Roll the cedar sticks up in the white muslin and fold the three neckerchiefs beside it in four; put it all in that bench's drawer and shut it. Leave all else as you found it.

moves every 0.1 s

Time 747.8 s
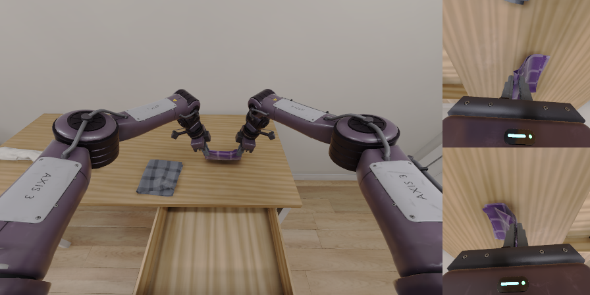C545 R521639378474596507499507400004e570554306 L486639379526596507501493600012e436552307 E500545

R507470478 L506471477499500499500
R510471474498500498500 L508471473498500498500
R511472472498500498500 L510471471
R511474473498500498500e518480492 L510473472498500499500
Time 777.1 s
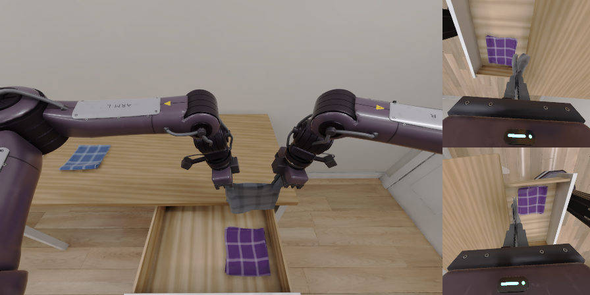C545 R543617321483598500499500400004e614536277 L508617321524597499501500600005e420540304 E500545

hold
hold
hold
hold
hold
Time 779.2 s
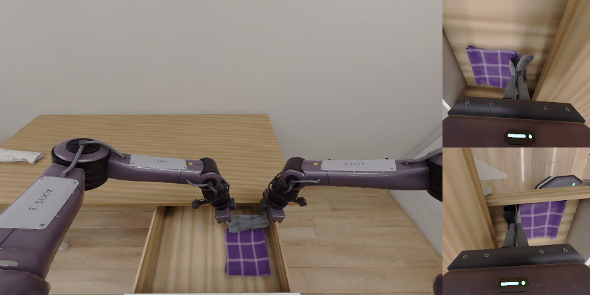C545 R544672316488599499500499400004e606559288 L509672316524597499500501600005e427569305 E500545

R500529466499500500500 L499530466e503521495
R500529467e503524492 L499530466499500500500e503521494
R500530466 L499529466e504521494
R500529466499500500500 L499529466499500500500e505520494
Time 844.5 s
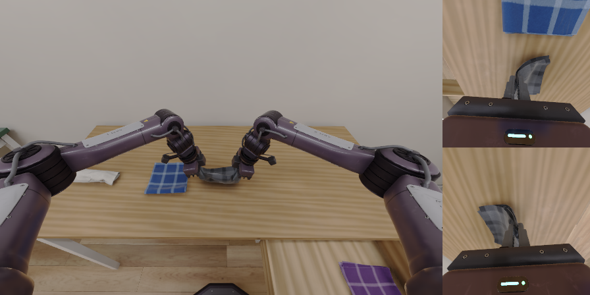C545 R515643349474596505499505400008e589568298 L481643351526597504500495600006e409565299 E500545

R500481503499500500500e495483506 L500481502e504483505
R500485502499500500500e495487505 L500486501499500500500e504488503
L500492500e504495502
R500497499 Le503499501
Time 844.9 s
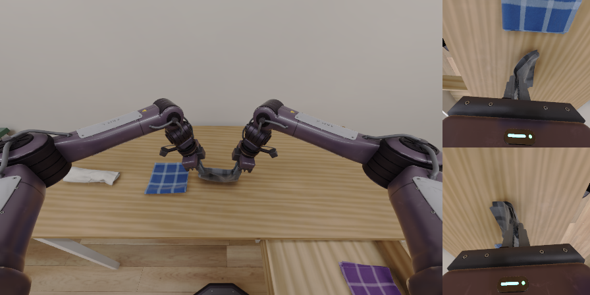C545 R515637350474596504499504400008e588563299 L481637352526597503500497600006e410560300 E500545

hold
hold
hold
R500500499
R500499499 L500498499
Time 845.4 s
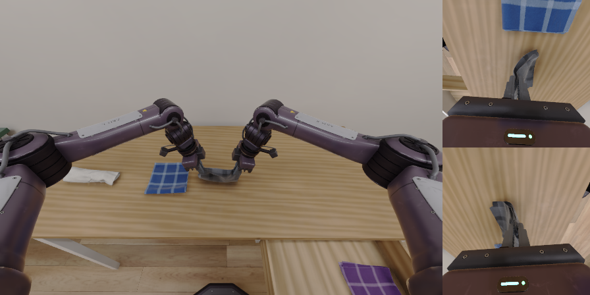C545 R515637350474596504499503400008e588563299 L481637352526597503500497600006e410560300 E500545

R500494499 L500493499e502494501
R500487499e497489503 L500487499e502488503
R501479500499500500500e496481504 L500480498499500500500e503484504
R501474499e496478504 L500474498e503479501
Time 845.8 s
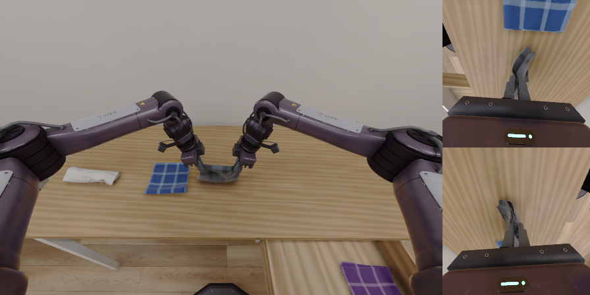C545 R515630351474597503499502400008e588558300 L481631352526597502500497600006e410555300 E500545

R500473497499500500500e498475502 L500472496499500500500e502476501
R500473493498500500500e498476501 L500473492498500500500e500475499
R501476486e502477498 L500477484e497477496
R501482478e507478495 L500481477499500500500e493480493
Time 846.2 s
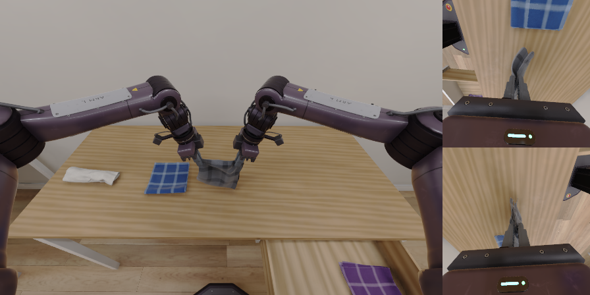C545 R515619346474597501499501400008e590547299 L481620347526597501500499600006e408544299 E500545

R501489472e510480493 L499488471e489488491
R500494469e511487492 L500494468
R500498468e511497493 L500498468
R500499469e510502494 L500498469
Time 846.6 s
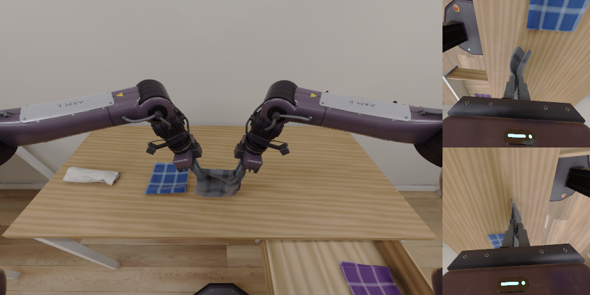C545 R515617335474597501499501400008e596541295 L481617336526597501500499600006e402541295 E500545

R500498469499500500500e510502494 L500498468
R500497470e510501494 L501498469
R501498476 L501498475
R501499483 L500498483
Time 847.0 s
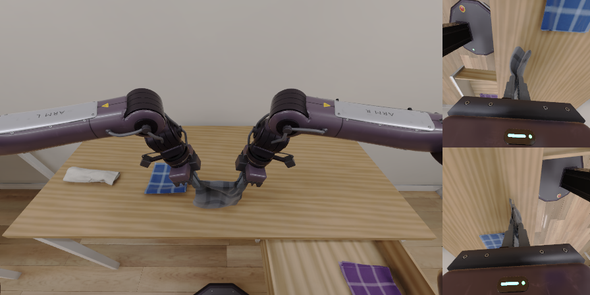C545 R515617322474597501499500400008e600542293 L481617323526597501500499600006e397542292 E500545

R500500491 L500500491
L500500497
hold
R500499499500499500500
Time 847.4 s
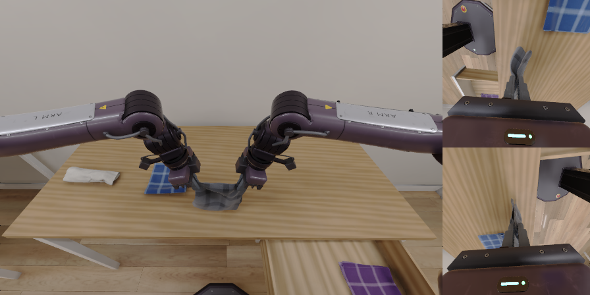C545 R515617321474597500499500400008e601542292 L481617321526597500500500600006e396542291 E500545

hold
hold
hold
hold
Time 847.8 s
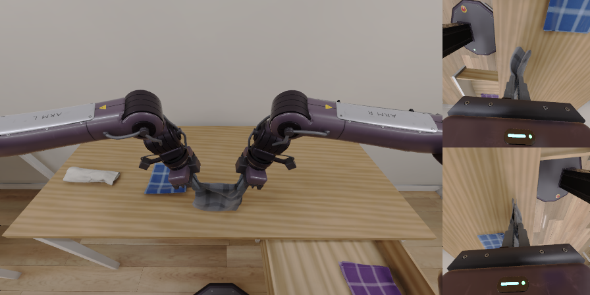C545 R515617321474597500500500400008e601542292 L481617321526597500500500600006e396542291 E500545

hold
hold
hold
hold
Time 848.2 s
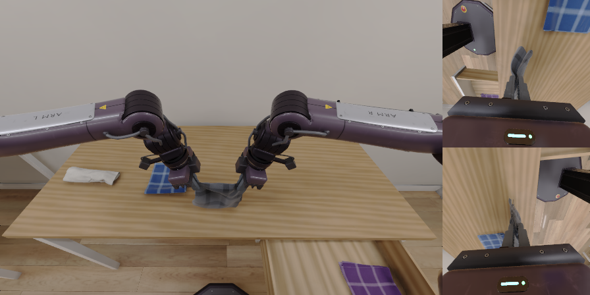C545 R515617321474597500500500400008e601542292 L481617321526597500500500600006e396542291 E500545

hold
hold
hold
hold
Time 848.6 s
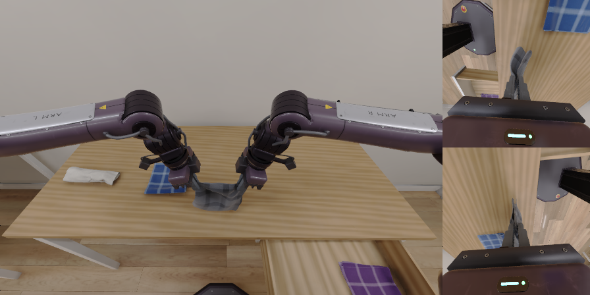C545 R515617321474597500500500400008e601542292 L481617321526597500500500600006e396542291 E500545

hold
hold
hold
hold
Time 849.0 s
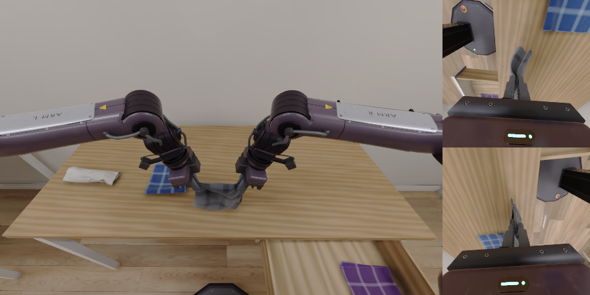C545 R515617321474597500500500400008e601542292 L481617321526597500500500600006e396542291 E500545

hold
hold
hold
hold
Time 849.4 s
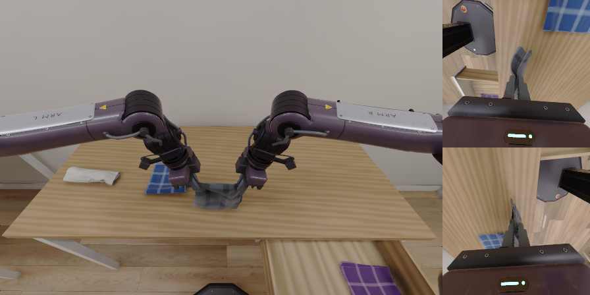C545 R515617321474597500500500400008e601542292 L481617321526597500500500600006e396542291 E500545

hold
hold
R500500499500500502500 L501497499500500502500
R499502499500500504500 L501494499500500504500e511488506
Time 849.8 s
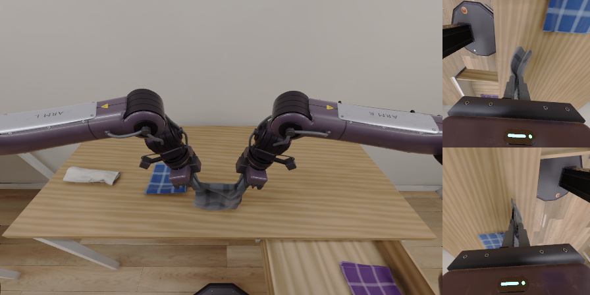C545 R515617321473596500500500400008e601542292 L481616321525597500500500600006e397541291 E500545

R500503499500500505500 L503492499500500505500e515483507
R500504499501500506500 L504490498500500506500e515482507
R499504498501500507500 L503490498500500507500e516483507
R499504498500500507500 L502490499500500507500e518484507
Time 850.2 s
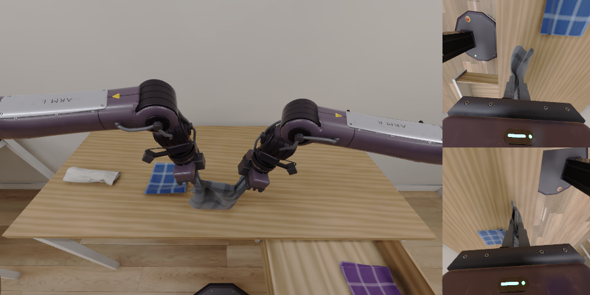C545 R515619321463593501500500400008e605546288 L482612321515599500500500600006e403533294 E500545

R499504499500500507500 L502491499500500507500e518484506
R499504499500500506500 L502490499500500506500e519483505
R499504499500500506500 L502490499500500506500e519483504
R499504499500500507500 L502491498500500506500e519484503
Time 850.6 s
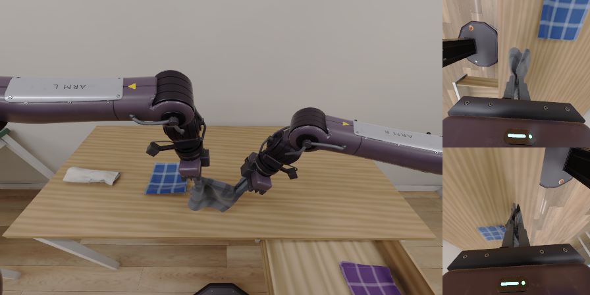C545 R514621321455590500499500400008e610549285 L483609321506600500500500600006e411526296 E500545

R499503499500500506500 L502492498500500506500e518486502
R499502499500500504500 L501493499500500505500e515488501
Le508493500
hold
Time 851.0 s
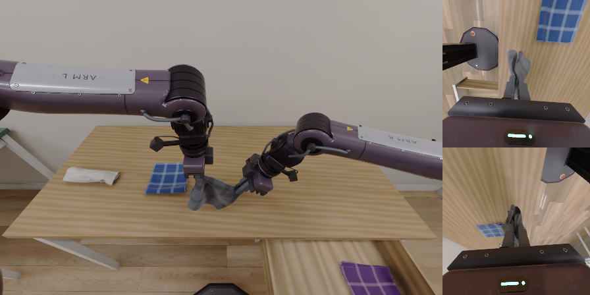C545 R514622321450586500500500400008e612551282 L484606321499600500500500600006e416521296 E500545

L498499499
hold
hold
hold
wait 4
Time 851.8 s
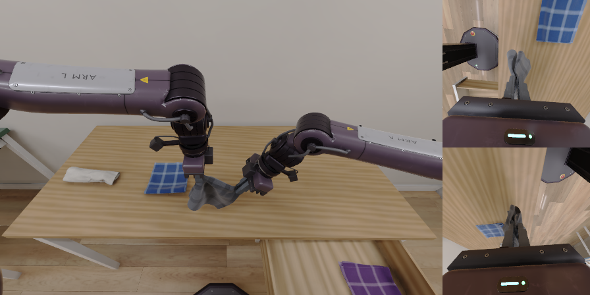C545 R514622321450586500500500400008e612551282 L484606321499600500500500600006e417520296 E500545

R500498504500500498500 L500502505500500498500e500498499
R502497511500500496500 L500506512500500495500e498497498
R504495520500500493500 L500510520500500492500e494504500
R506493527500500490500 L500513527500500490500
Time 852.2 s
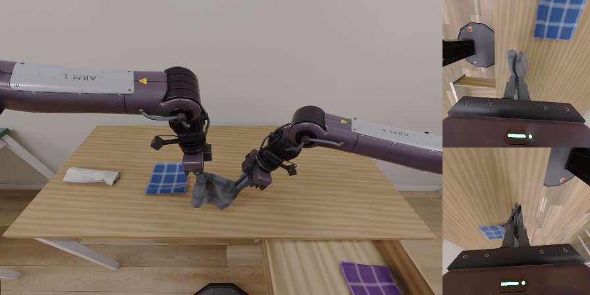C545 R515621327455589500499500400008e608549286 L484609327506600500500500600006e415521296 E500545

R506493530500500489500 L500515530500500489500
R506493531501500489500 L500515531501500489500
R507493532501500490500 L501512531501500490500
R507494532500500492500 L502509532501500492500
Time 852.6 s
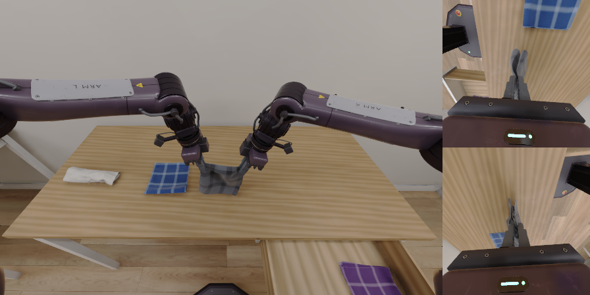C545 R518619339468595500500500400008e598543294 L485615339520598500500500600006e412528297 E500545

R505497535500500495500 L503507535
R504500537e471494514 L503504537500500498500
R504502538 L504503537
R503505533 L503505532
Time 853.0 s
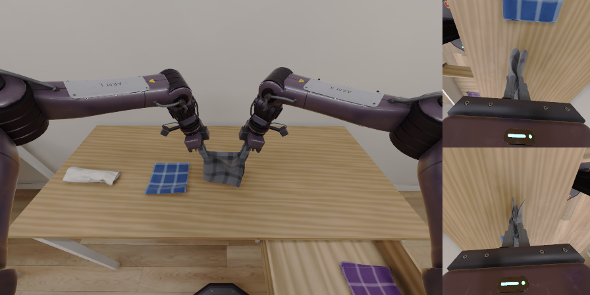C545 R521618357474597499500499400008e586540300 L486618358526597499501501600006e420532301 E500545

R502517507 L501516508
R500528481 L500527481
R500531467 L500531467
R500531465501500500500 L500531465
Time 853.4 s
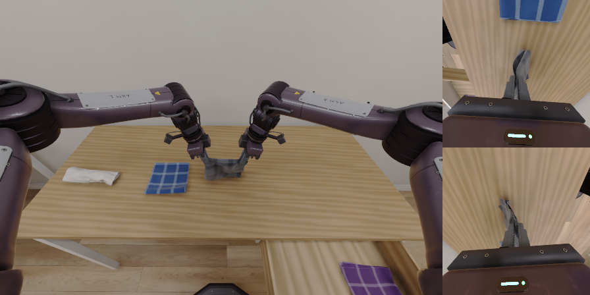C545 R521629354474597500500500400008e588546299 L487629354526597500501500600006e418538302 E500545

R500532466 L500533466
R500533467e512516494 L500533468
R500533467e510513495 L500533468
R500532467 L500532467
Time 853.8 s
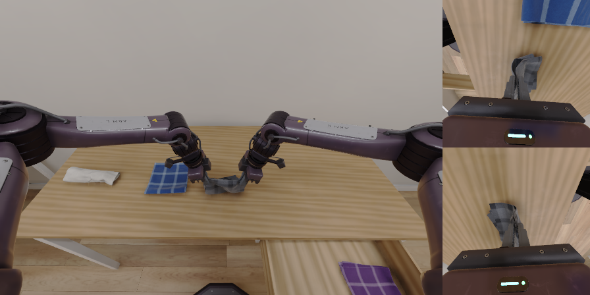C545 R521642341474597500500500400008e595553296 L487642342526597500500500600006e412545301 E500545

R500532466 L499532466
R501532466 L499532466e495515499
R501527469 L500527469
R500522472 L500522472
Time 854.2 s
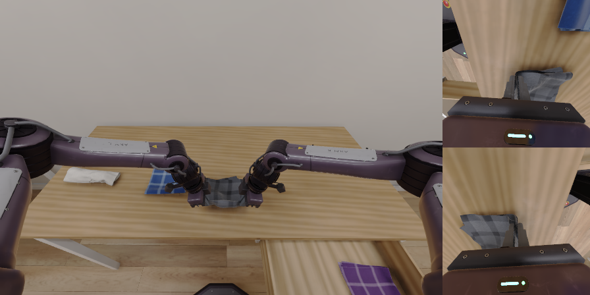C545 R521659325474597500500500400006e599561293 L487658326526597500500500600006e410552300 E500545

R500515478 L500515478
R500509484 L500509485
R500505491 L500504492
hold
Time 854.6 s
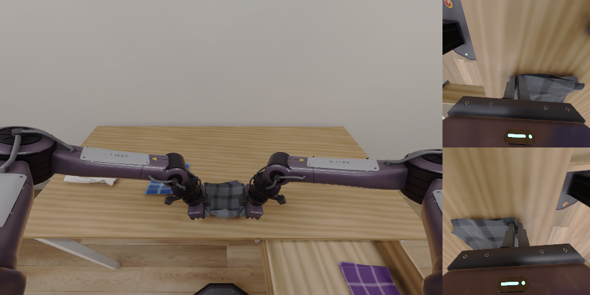C545 R521663319474596501499501400007e601564292 L487664319526597500500500600006e408556300 E500545

hold
R501503497
hold
R501501499 L500496500
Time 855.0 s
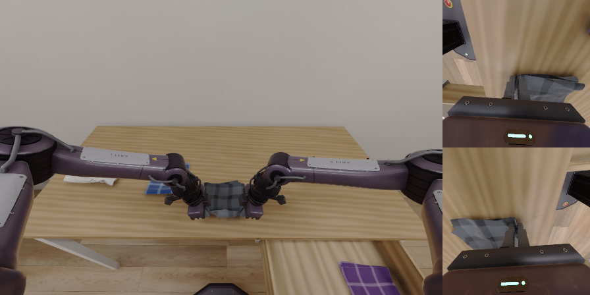C545 R521662319474596501499501400007e601564292 L487664319526597500500500600006e408556300 E500545

R501496501 L500491503
R500488506 L500485507
R500479512 L500478511
R501472512 L500473512
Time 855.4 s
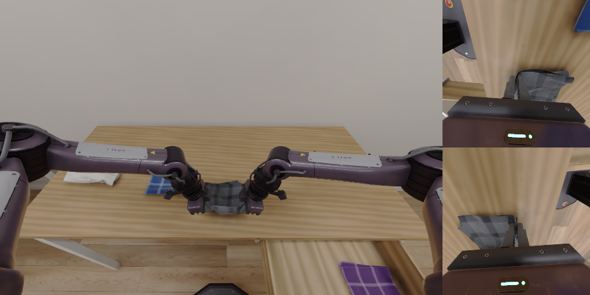C545 R521658322474597500500500400006e601561292 L487657322526597500500500600006e408553299 E500545

R502468510500500499500e499482503 L502469510e502482500
R505465505e502480501 L505465505
R508462499500500498500e506481497 L508462498
R511461495500500498500e509480494 L511462494
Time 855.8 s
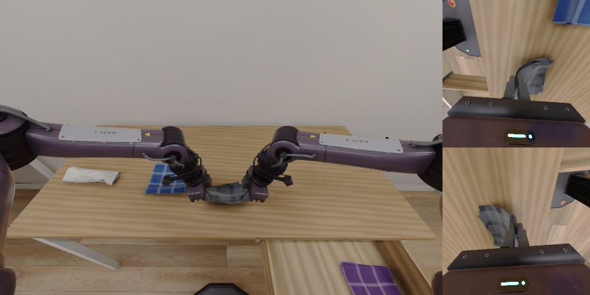C545 R523641325476597500500500400006e603552291 L489641325526597500500500600006e408543298 E500545

R514463492500500498500 L514463492
R519466492500500497500 L519465492
R524469491500500496500 L524469492
R527471492500500496500e512478484 L527472491
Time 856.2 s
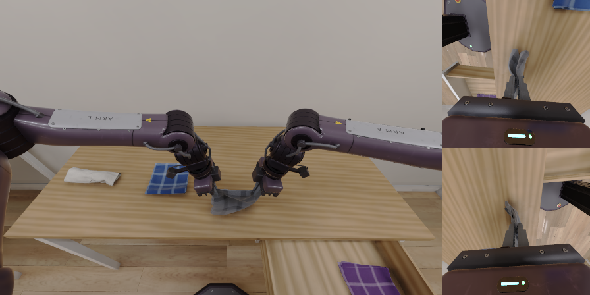C545 R532627322480598501499501400006e609546285 L497627322526597500500500600006e412537300 E500545

R528476492499500496500e510472483 L528475491
R523480492499500497500e509478484 L523480492
R515486494500500498500e504486490 L515486495
R508493496e500493496 L508493497
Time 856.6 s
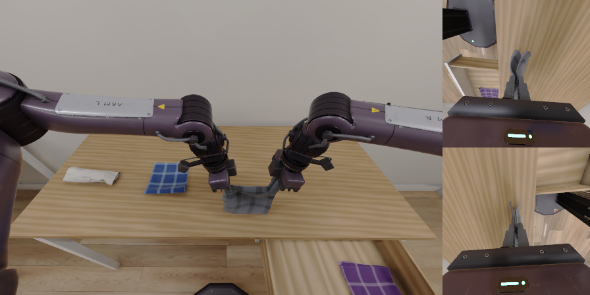C545 R541617319484599501499500400006e613535278 L507617319526597500500500600006e418532302 E500545

hold
L499499499
hold
hold
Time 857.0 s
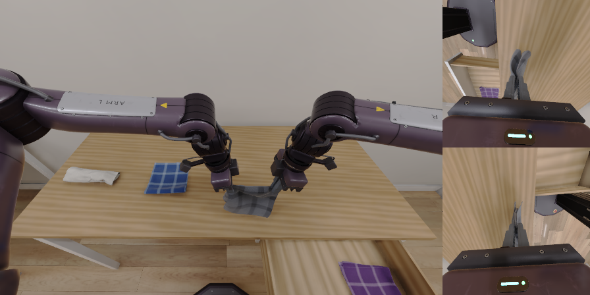C545 R542617319484599500499500400006e613535277 L508617319526597500500500600006e419532301 E500545

hold
hold
R499499499
L498500499
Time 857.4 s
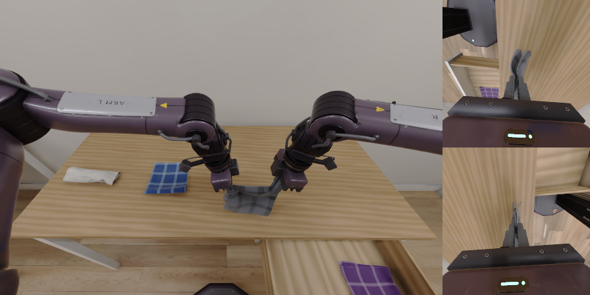C545 R542617319484599500499500400006e613535277 L508617319526597500500500600006e419532302 E500545

hold
hold
L499499499
hold
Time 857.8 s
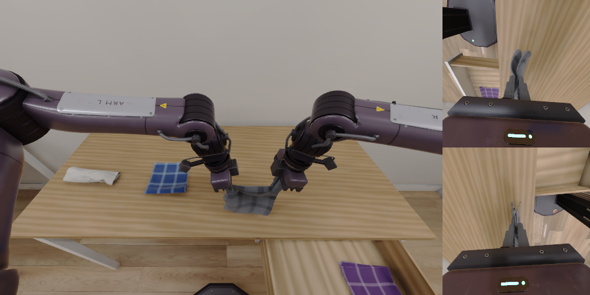C545 R542617319484599500499500400006e613535277 L508617319526597500500500600006e419532301 E500545

hold
hold
hold
hold
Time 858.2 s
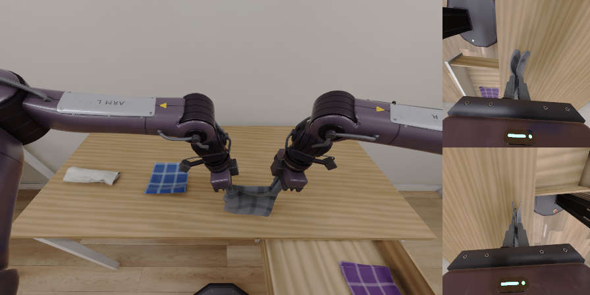C545 R542617319484599500499500400006e613535277 L508617319526597500500500600006e419532301 E500545

hold
hold
hold
hold
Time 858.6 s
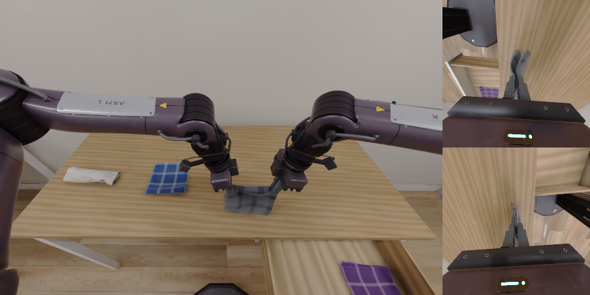C545 R542617319484599500499500400006e613535277 L508617319526597500500500600006e419532301 E500545

hold
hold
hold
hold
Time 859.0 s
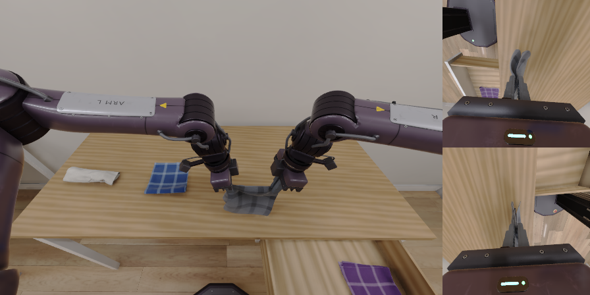C545 R542617319484599500499500400006e613535277 L508617319526597500500500600006e419532301 E500545

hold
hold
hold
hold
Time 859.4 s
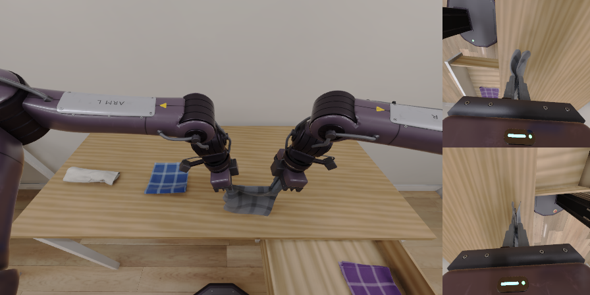C545 R542617319484599500499500400006e613535277 L508617319526597500500500600006e419532301 E500545

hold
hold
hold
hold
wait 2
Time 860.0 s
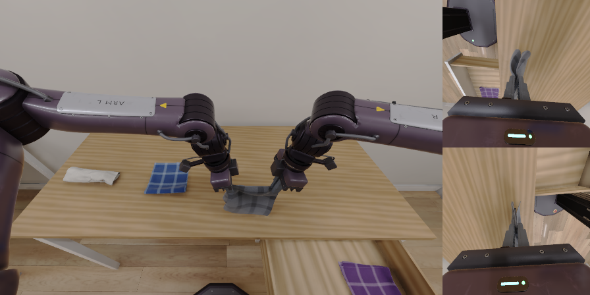C545 R542617319484599500499500400006e613535277 L508617319526597500500500600006e419532301 E500545

B499496500
B497489500
B494481500
B492475500
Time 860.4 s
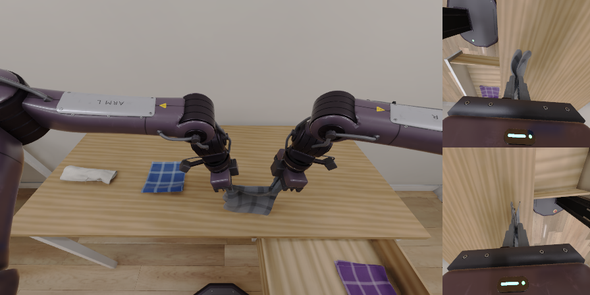C545 R543617318485599500499500400006e615535277 L508617319526596500500500600006e421532301 E500545

B491468500
B489462500
B487457501
B486453501
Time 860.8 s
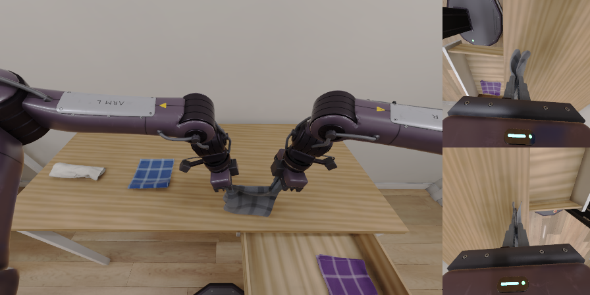C545 R542617318484599500499500400006e611535278 L508617319526597500500500600006e417532302 E500545

B485448500
B484444500
B483442500
B482440500
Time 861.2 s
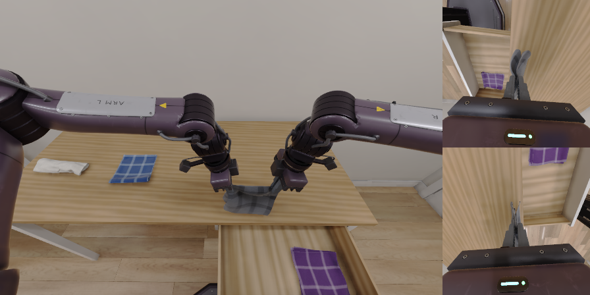C545 R542617318484599500499500400006e610535278 L508617319526597500500500600006e416532302 E500545

B482439500
B482440501
B482440501
B483441500
